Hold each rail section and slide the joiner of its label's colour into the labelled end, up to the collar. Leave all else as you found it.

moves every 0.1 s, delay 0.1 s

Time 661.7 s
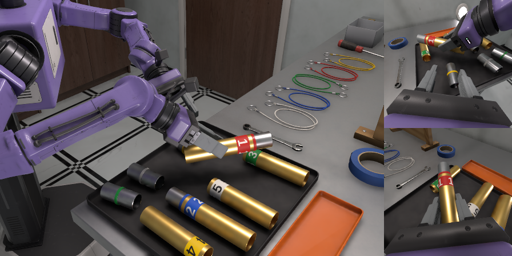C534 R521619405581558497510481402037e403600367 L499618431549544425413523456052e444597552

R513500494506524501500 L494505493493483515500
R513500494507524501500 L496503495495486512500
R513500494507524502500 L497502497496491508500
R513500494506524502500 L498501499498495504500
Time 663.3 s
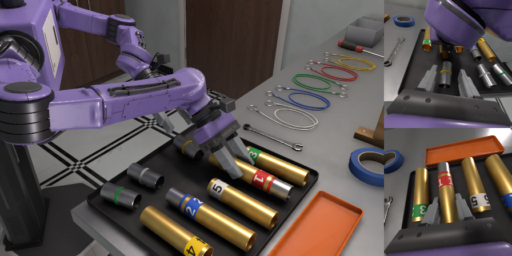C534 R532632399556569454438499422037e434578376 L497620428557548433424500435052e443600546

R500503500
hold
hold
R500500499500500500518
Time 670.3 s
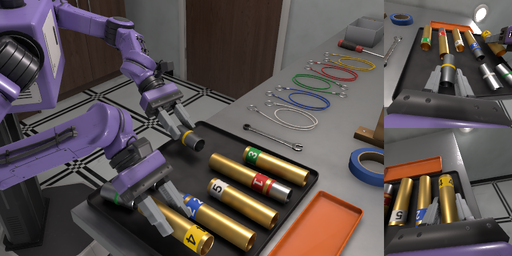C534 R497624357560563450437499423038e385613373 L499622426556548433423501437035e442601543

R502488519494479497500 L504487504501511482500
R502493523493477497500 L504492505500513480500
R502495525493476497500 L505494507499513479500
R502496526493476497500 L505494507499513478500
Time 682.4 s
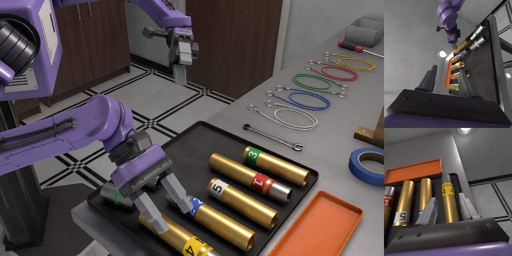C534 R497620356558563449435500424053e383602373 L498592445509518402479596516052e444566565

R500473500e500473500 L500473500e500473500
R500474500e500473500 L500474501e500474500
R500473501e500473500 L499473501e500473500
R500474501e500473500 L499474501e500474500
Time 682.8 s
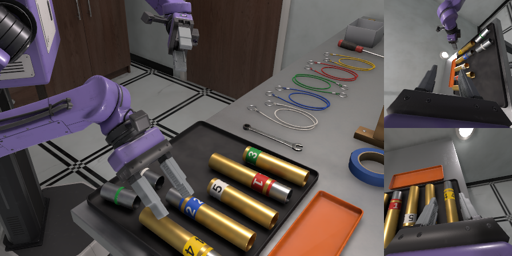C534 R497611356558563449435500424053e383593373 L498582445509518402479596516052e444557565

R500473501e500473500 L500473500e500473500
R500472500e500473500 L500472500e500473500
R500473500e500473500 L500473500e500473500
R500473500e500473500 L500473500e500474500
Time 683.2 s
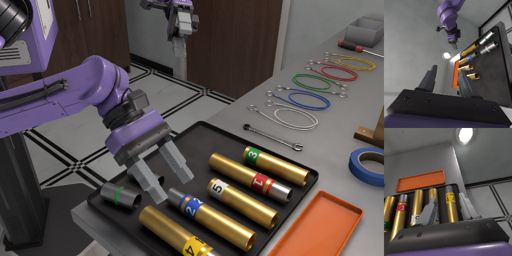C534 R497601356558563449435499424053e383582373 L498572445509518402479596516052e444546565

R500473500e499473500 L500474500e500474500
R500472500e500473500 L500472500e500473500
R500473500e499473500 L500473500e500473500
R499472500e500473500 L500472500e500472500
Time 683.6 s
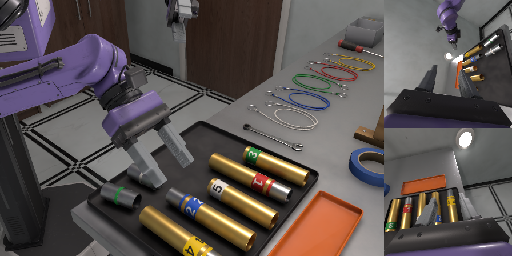C534 R497593356558563449435500424053e383575373 L498564445509518402479596516052e444539565

R499474500e499473500 L500474500e500473500
R500474500e500474500 L499474500e500473500
R500475500e500474500 L499475501e500475500
R500477500e500476501 L500477501e500477500
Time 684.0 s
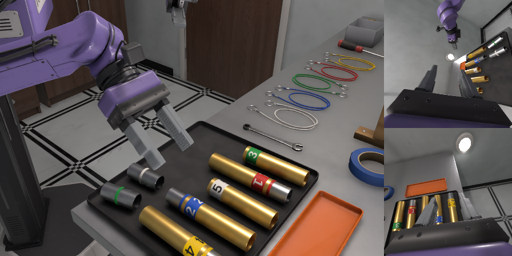C534 R497584356558563449435500424053e383566373 L498555445509518402479596516052e444530565

R500482501e499478501 L500482501e501481500
R500489501e499485501 L500489500e501488500
Le500494500
hold
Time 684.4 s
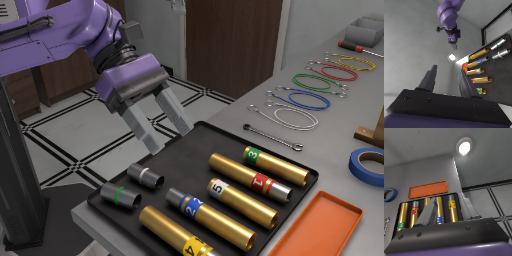C534 R497578356558563449435500424053e383559373 L498549445509518402479596516052e444523565

hold
hold
hold
R497502504 L501505500500499500500
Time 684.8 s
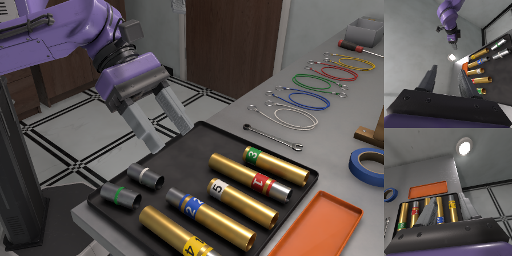C534 R497578356558563449435500424053e383559373 L498549445509518402479596516052e444523565

R495507509500499499500 L502513500501498501503
R490517518500498499500 L505527499502495502500
R485526527499498499500 L507540498503493503500
R480534537499497499500 L509554497504491503500
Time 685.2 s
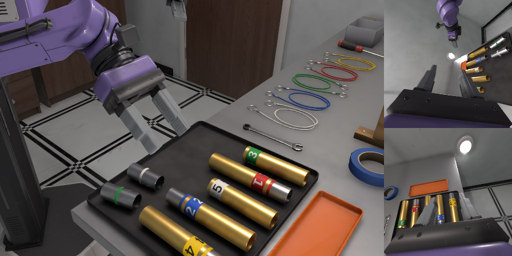C534 R495581360560563450436500423053e381560374 L499554444512520403477596517055e445525565

R477539543499497499500e476501509 L510563497505490504500
R475543546500496499500e478487503 L511565497505490504500
R474544547500496499500e484482499 L510562497505490504500
R473545547500496499500e492479495 L509552498504491503500
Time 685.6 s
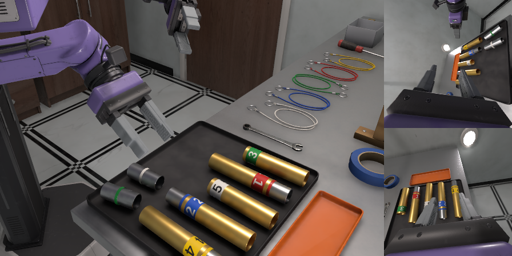C534 R488594374562562451438500421053e374560377 L503574443521525406471594519055e445534562

R473545548500496499500e500484494 L506539498504493502500
R474545547500496499500 L504523499
R475543546500496499500 L502512499502498501500
R477538541499497499500
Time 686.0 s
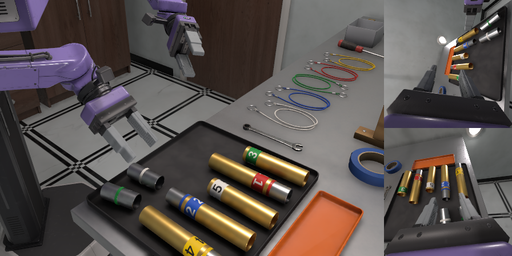C534 R479609390565560454442500419053e372555375 L504587442527530408467592520055e444542558

R481531534499497499500
R488521524
R493513514
R497506507
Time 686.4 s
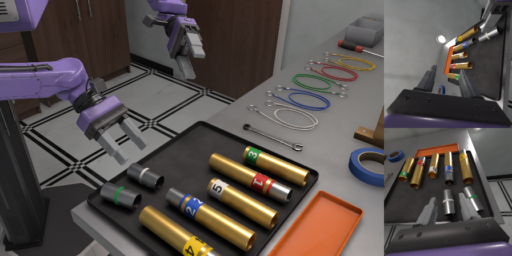C534 R473619400567559455444500417053e374558376 L505588442528530409467592520055e444542557

hold
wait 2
R500503500
R500508500501499500500
R502515499
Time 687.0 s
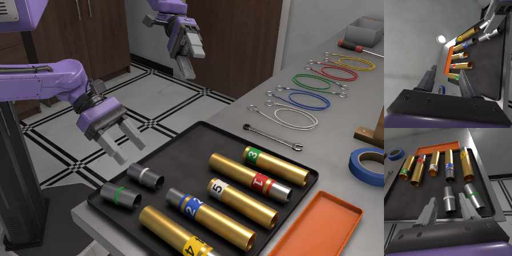C534 R472621401567559455444500417053e375559376 L505588442528530409467592520055e444542557

R503520498
R504523497
R504524497
R503520498
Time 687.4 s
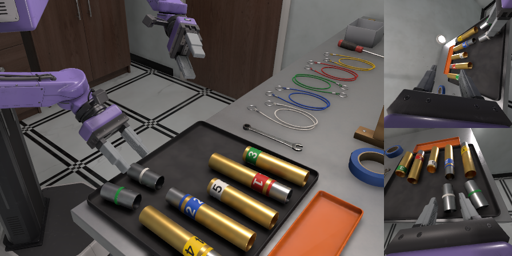C534 R473627401567559456445501416053e377561376 L505588442528530409467592520055e444542557

R502514499
R501508500
hold
hold
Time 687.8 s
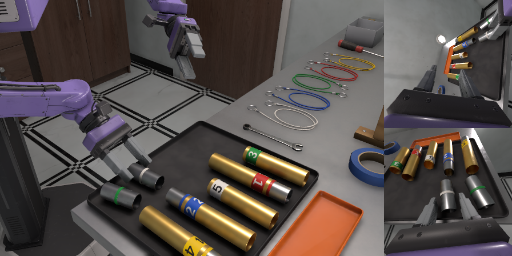C534 R474632400567560456445501416053e378563377 L505588442528530409467592520055e444542557

hold
R500499500500500501460
R500499500500500501460
R500499500500500500460
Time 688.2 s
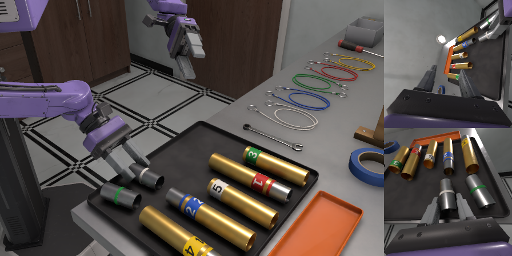C534 R474632400567560456445500416035e378563377 L505588442528530409467592520055e444542557

hold
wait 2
R500494501e497499501
R500488501e497496499
R500476501499499500500e496489496
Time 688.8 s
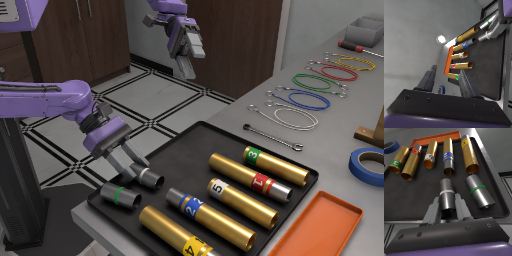C534 R474631400567560456445501416035e377563377 L505588442528530409467592520055e444542557

R501467500499498500500e495484494
R504464502497494499500
R507467505496489498500
R511474507494484497500
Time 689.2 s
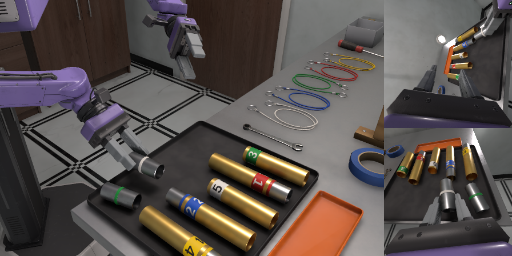C534 R475623400568560458447500415035e376558375 L505588442528530409467592520055e444542557

R514480509493480496500
R516484511492478496500
R517485512492476496500
R517485513491476496500
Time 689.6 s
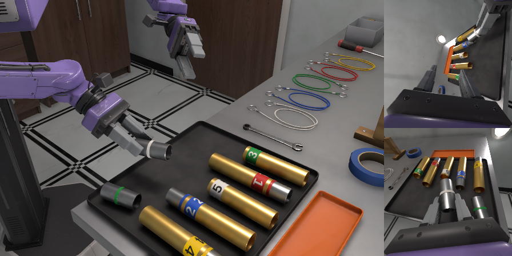C534 R479615403578554469466495406035e375552373 L505588442528530409467592520055e444542557

R517485513491476496500
R517484513492476496500
R516484513492476496500
R516485513492477496500
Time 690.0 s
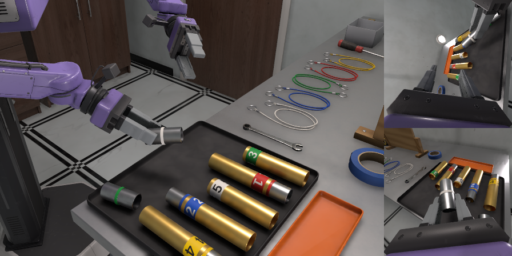C534 R485611407586549487493486401035e376546371 L505588442528530409467592520055e444542557

R515485513492477496500
R515486513492477496500
R515485514492476496500
R515485513491476496500
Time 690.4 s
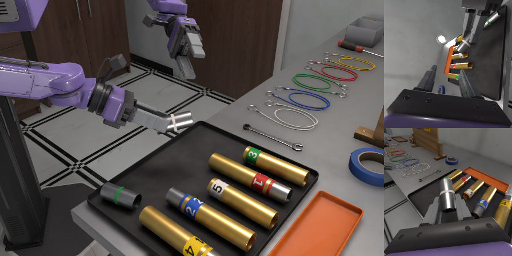C534 R490606412589545506518477405035e377542370 L505588442528530409467592520055e444542557

R514485513491476496500
R514486513492477496500
R514486513492477496500
R514486513492477496500
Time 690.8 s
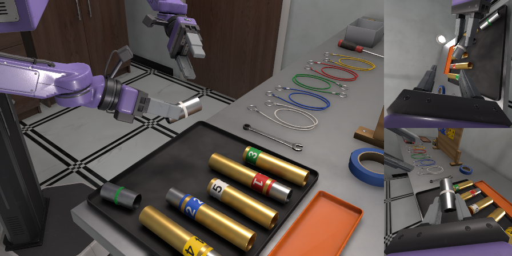C534 R496601417586542529545465418035e382538368 L505588442528530409467592520055e444542557

R513485513492476497500
R513486513492476497500
R513486512492477496500
R512486512492477496500
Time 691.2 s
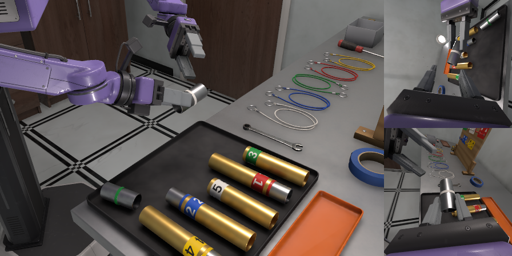C534 R499597420578543546562457434035e387535367 L505588442528530409467592520055e444542557

R511487511492477496500
R509489510493480497500
R507492508494483497500
R504494505496489498500
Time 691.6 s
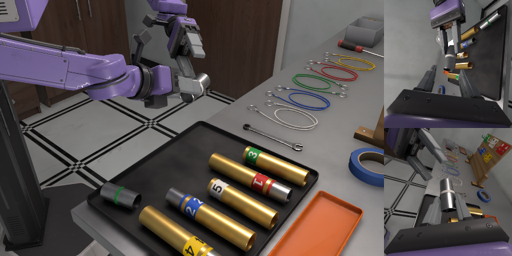C534 R503593424566545561574449456035e394535366 L505588442528530409467592520055e444542557

hold
hold
R500499501500499499500
hold
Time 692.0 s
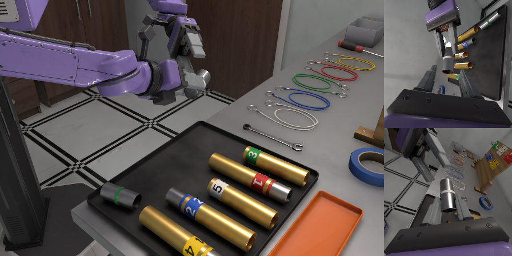C534 R504591425560546565577447466035e396535366 L505588442528530409467592520055e444542557

hold
hold
hold
L499501499499499500500
L500503496
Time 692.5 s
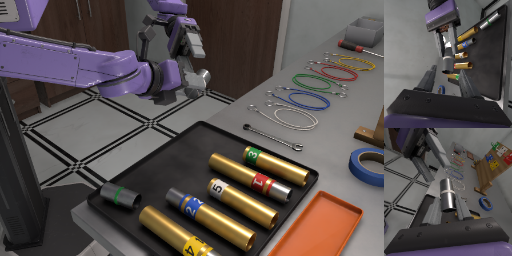C534 R504591425560545566577446466035e397535366 L505588442528530409467592520055e444542557

L502505490499498500500
L504506484
L505507479
L506507479
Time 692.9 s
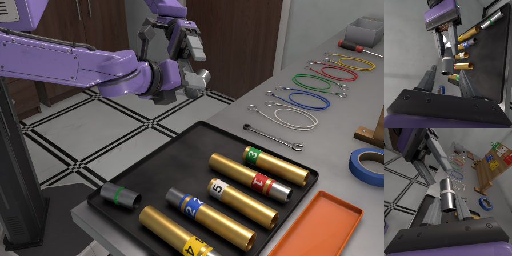C534 R504591425560546565577446466035e397535366 L505589440529529409466592519055e444544554

L505506482
L504504488
L502502493
hold
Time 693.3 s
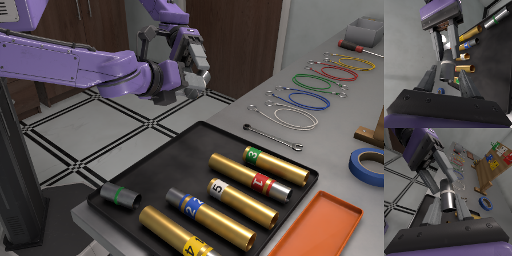C534 R504592425560545565577446466035e397535366 L507591433529529409466592519055e442546545

hold
hold
L500500501500500500460
L500500501500500500460
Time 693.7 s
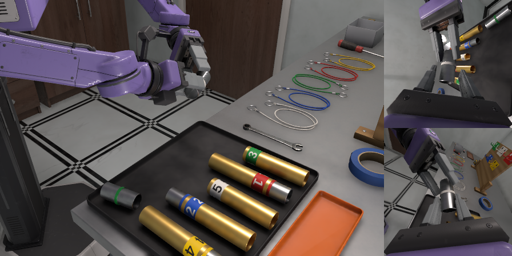C534 R504592425560545565577446466035e397535366 L507591432529529409466592519055e442547544

L500500501500500500460
L500499500500500500490
L500500500500500500490
L500500500500500500490
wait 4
R500499500500500500518
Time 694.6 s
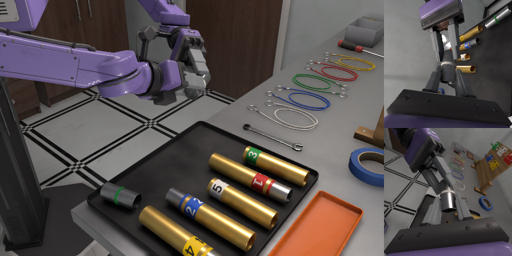C534 R504592425560546565577446466035e397535366 L508591432529529409466592519035e442547544

hold
hold
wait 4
L499499501
R498498499
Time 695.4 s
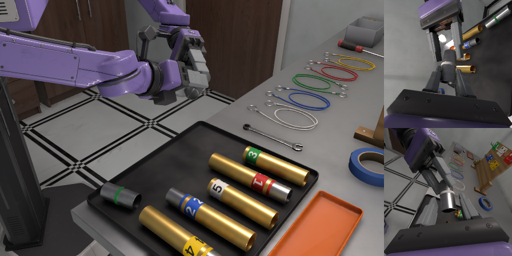C534 R505591425560546565577446466053e397535366 L508592432529530409466592519035e442547544

R495496495
R489492490
R484488483500501500500 L500499501500500499500
R484488479501504501500 L501499503502498497500
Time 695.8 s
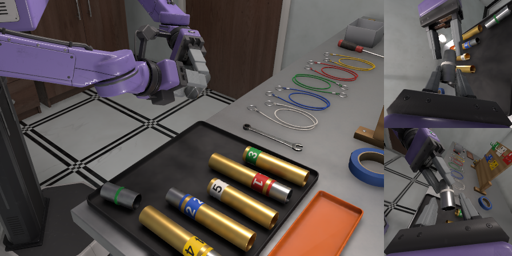C534 R503590424560546565577446466053e394535366 L508592433529530409466592519035e442547544

R490493479503508502500 L502498507505495493500
R500500481505514503500 L504497513507492489500
R509506482506518504500 L505496519509490486500
R515511482507522505500 L506496522510488484500
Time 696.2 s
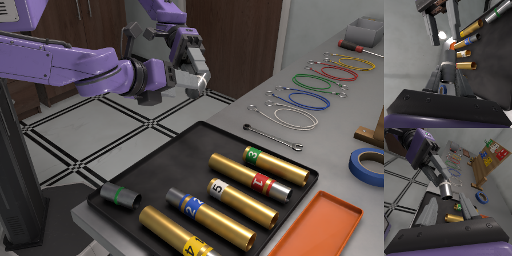C534 R500588417565545562575449459053e387534367 L508591434535532412471593522035e443545547

R517514482507523505500 L506495522511488483500
R518515481507524505500 L505495519510489485500
R517516480507524505500 L504496515508491488500
R517516480507524505500 L503497509505494492500
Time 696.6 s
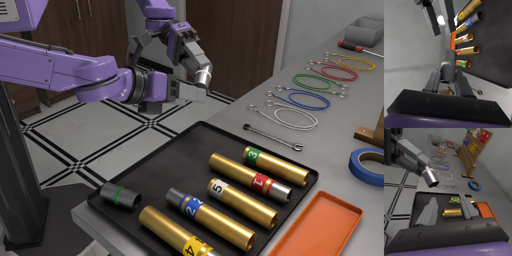C534 R505592411576545547565457437053e389533367 L510590442553534422485594530035e444545555

R517516480507524505500
R517516480507524505500
R517516480507524505500
R516517480507524506500e528493500 Le500500500
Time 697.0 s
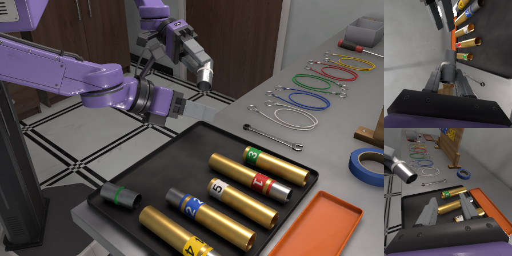C534 R511597404584546529547467418053e395530366 L511589444559533426490593534035e444545556

R516517480507524506500e528496501 L499499500
R516517480507524506500e527500502
R515517480507524505500e525504502
R515517480507524505500
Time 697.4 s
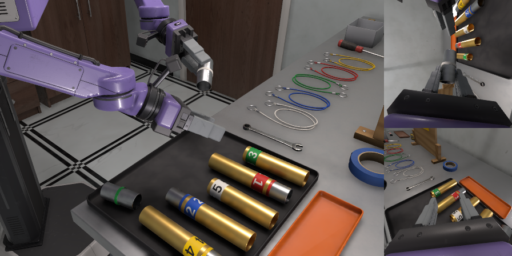C534 R517603397586550510525477406053e404529366 L511589444559533426490593534035e444545556

R514516481507524505500
R514516481507524505500
R514516481507524505500
R514516481507524505500
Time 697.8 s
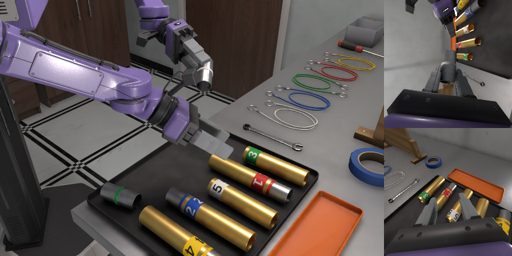C534 R522608391583555491499486401053e412532367 L511589444559533426490593534035e444545556

R513517481507524506500
R513517481507524506503
R513516481507524506500
R513516482507524505500
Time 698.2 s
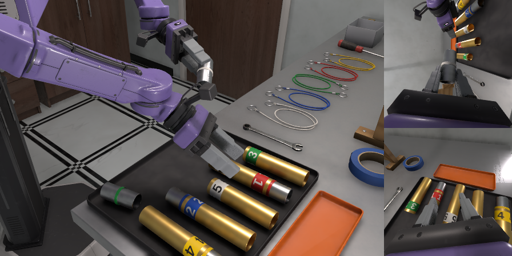C534 R526614384575561474473493404056e420535370 L511589444559533426490593534035e444545556

R512515483507524505500
R511514485507523505500
R508512487506521504500
R506509490505516503500
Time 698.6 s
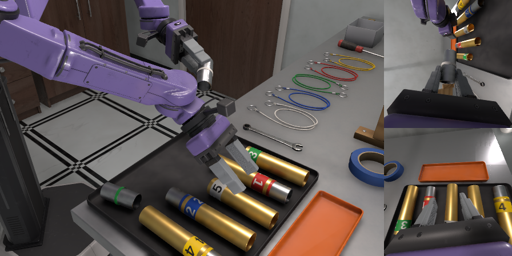C534 R531619378562568461448498415056e430538374 L511589444559533426490593534035e444545556

R503505494503510502500
hold
R500500500501502501500
hold
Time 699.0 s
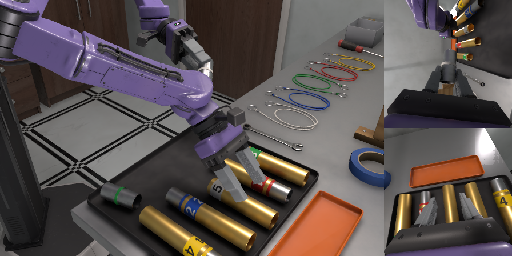C534 R532622375553572456436500423056e434540376 L511589444559533426490593534035e444545556

hold
hold
R501502499
R501506498499500500500
R502513497
